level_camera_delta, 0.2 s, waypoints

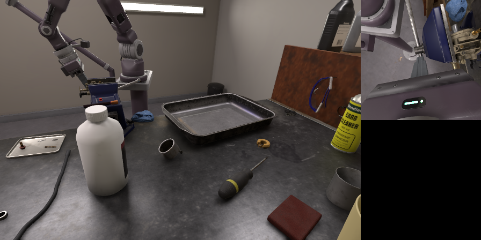R -348 286 777, 36 92 16, 39 0 -92, 0. Camera 1256, 2 46 89, 100 -3 0

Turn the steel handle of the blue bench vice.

R475495488499500502500
